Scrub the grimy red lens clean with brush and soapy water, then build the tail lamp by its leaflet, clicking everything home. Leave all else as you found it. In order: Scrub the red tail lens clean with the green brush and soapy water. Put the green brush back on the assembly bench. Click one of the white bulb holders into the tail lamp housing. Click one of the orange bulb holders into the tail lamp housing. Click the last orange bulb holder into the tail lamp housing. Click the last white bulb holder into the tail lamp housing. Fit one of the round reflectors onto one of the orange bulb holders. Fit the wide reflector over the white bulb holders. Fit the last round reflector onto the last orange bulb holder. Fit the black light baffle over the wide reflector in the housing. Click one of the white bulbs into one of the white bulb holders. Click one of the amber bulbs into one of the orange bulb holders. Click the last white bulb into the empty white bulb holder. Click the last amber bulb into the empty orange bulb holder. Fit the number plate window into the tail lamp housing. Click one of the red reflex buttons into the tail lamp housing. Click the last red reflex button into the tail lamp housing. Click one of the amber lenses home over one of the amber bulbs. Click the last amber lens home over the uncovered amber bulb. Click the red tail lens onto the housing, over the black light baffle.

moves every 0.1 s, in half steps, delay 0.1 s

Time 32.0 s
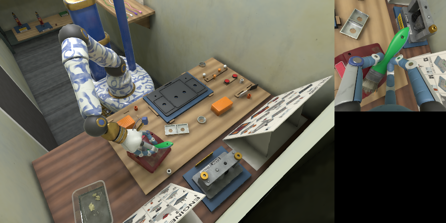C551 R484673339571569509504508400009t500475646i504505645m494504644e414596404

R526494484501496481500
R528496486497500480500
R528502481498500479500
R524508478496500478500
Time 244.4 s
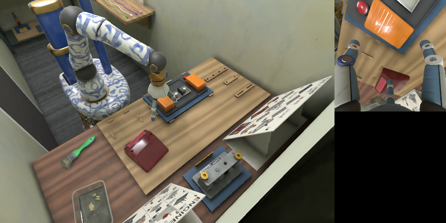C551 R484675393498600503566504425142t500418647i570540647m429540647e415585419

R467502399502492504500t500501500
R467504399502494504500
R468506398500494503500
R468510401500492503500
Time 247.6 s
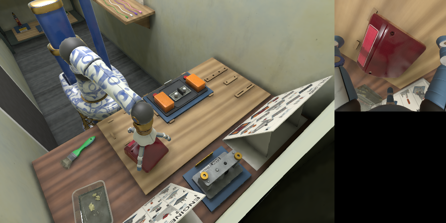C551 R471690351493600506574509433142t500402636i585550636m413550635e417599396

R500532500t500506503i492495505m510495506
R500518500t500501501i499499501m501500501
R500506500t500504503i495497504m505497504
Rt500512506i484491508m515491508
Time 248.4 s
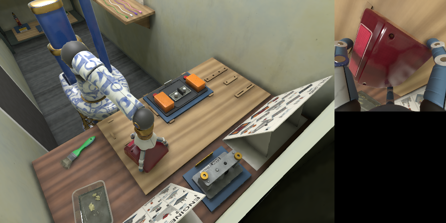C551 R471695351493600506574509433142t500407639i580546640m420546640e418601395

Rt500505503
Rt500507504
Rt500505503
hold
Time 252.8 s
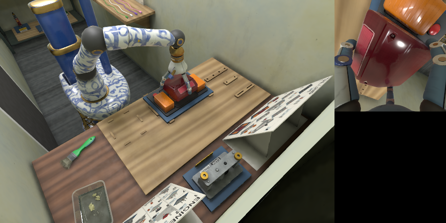C551 R510678434504600493438508578142t500416645i577543642m424543642e433597411

R502540501
R500542500
R500536500
R498526499
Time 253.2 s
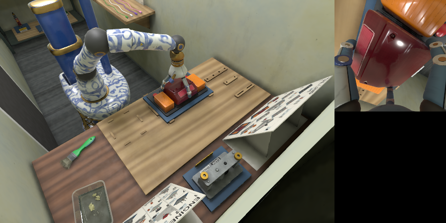C551 R510686435504600493438508578142t500416645i577543642m424543642e435599410

R500514500
hold
hold
hold
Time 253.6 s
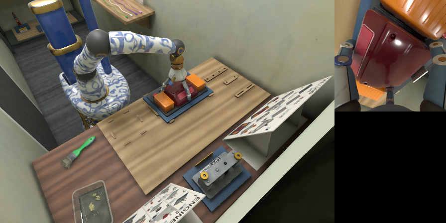C551 R510688435504600493438508578142t500416645i577543642m424543642e436600410

Rt500503501i496498502m504498502
Rt500501500i500500501m500500501
Rt500499499i501501499m499500499
Rt500498499i501501499m499501499
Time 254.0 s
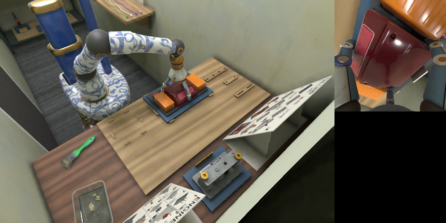C551 R510688435504600493438508578142t500415644i578544642m422544642e436600410

Rt500497499i502501498m498501498
Rt500497499i503501498m498502498
Rt500492495i505503496m495503496
Rt500492495i503503497m496503497
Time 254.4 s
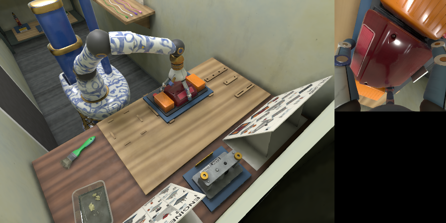C551 R510688435504600493438508578142t500411642i581545640m420546640e436600410

Ri502502499m497502499
Ri501501500m499501500
R500488500
R500468500
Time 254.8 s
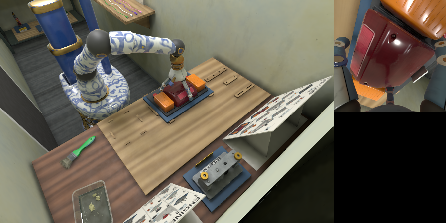C551 R510688435504600493438508578142t500404638i583548638m417548638e435599410

R498452499
R500444500
R500446500
R500450500
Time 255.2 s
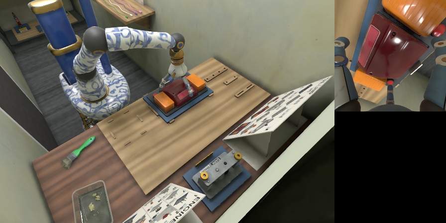C551 R510678435505600493438508578142t500404638i583548638m417548638e432596412

R500462500
hold
hold
hold
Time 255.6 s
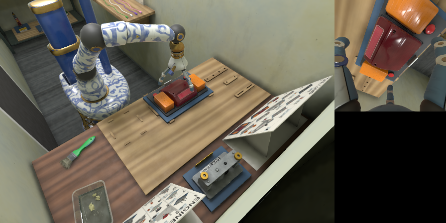C551 R510672435504600493438508578142t500404638i583548638m417548638e431595413

hold
Rt500501500
Rt500517510i492496505m507496505
Rt500550519i468484516m530482516
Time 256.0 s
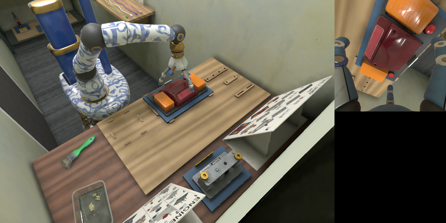C551 R510672435504600493438508578142t500408640i582547639m418547639e431595413

Rt500581514i445472518m553469518
Rt500598492i438469511m555468513
Rt500583474i458479504m540476504
Rt500547478i480490500m520488500
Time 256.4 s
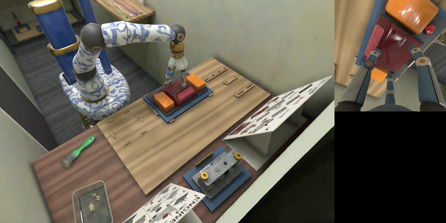C551 R510672435504600493438508578035t500499651i529521657m466519657e431595413

Ri494497500
Rt500507495i493496499m508496499
R500500497t500505496i494497499
R508504486506500505500m505497499
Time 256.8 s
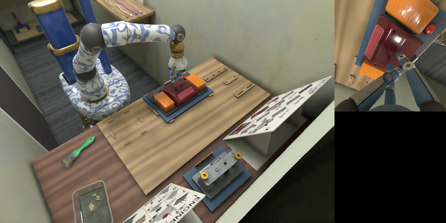C551 R510672435504600493438508578032t500532632i515513656m482510656e431595413

R514512478513500509500
R514520481511500508500
R506522492
R501520498502500501500e508514489
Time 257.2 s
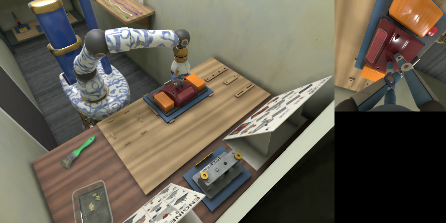C551 R512674432500600500438500578030t500534630i513513656m485508656e435600409

R500528497i501500500
R501538496i501501500
R500544497i501501500
R502546497i500501500
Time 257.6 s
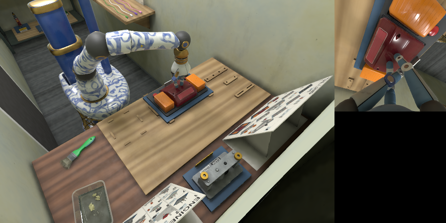C551 R512675432500600501438499578029t500534630i513511655m485506655e436601408

R506504499500500500500i500502500m499503500
Ri500503500
Rm499503500
Rm500501500
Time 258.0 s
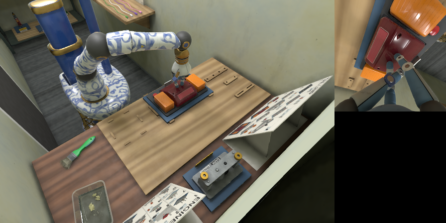C551 R512675432500600501438499578030t500534630i513512655m485508655e435601408

Ri500501500m501500500
R500504500
R500502500500500500500i499501500m501500500
R500500500
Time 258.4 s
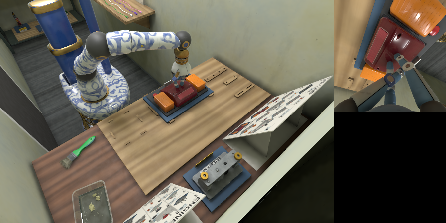C551 R512675432500600501438499578030t500534630i513512655m485508655e435601408

R498496499
R497478500m500501500
R493456500i501500500m499500500
R471438499
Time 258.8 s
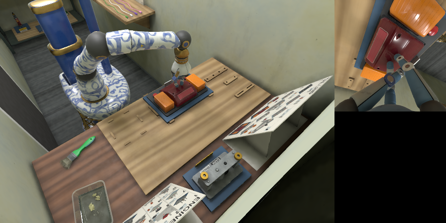C551 R512670432500600501438499578030t500534630i512513655m485508655e434599409

R448430497
R435428495
R434432496
R445446497
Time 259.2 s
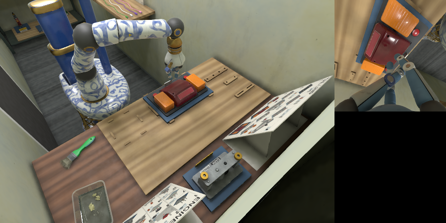C551 R500656431500600501438499578030t500534630i513513655m485508655e420590412

R460462498
R478480499
R493492500
hold
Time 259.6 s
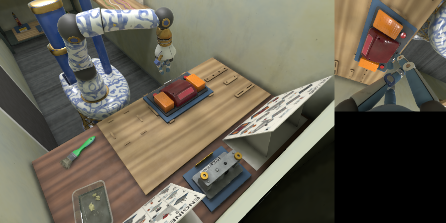C551 R494650431500600501438499578030t500534630i513513655m485508655e415587414

hold
Rt500499500
Rt500486511i509504502m491505502
Rt500456524i527513502m478513502
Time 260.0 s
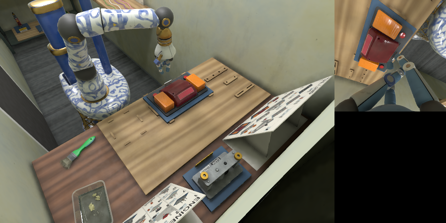C551 R494651431500600501438499578031t500531632i514514655m483509655e415587414

Rt500425525i546522496m461523498
Rt500404508i543521493m455527492
Rt500425495i536518489m467520491
Rt500454490
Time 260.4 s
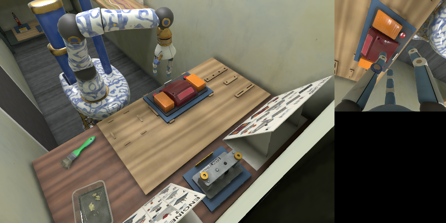C551 R494651431499600501438499578104t500449657i556533653m445532654e415587414

Rt500485494m489506495
Rt500493496i504502498m493504497
hold
hold
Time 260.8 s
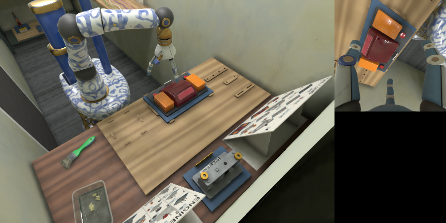C551 R494651431500600501438499578142t500418647i571541647m430541647e415587414

hold
Rt500501500
Rt500501500
hold
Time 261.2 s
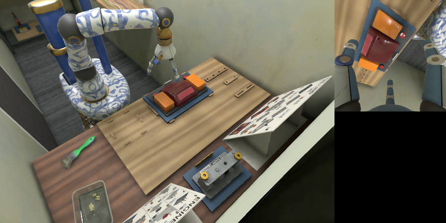C551 R494651431500600501438499578142t500418647i571541647m429541647e415587414

hold
hold
hold
hold
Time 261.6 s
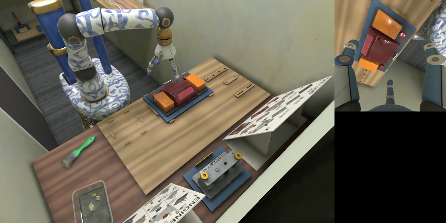C551 R494651431500600501438499578142t500418647i571541647m429541647e415587414

hold
hold
hold
hold
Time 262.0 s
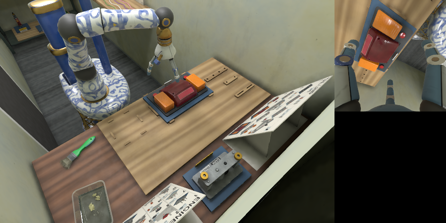C551 R494651431500600501438499578142t500418647i571541647m429541647e415587414

done
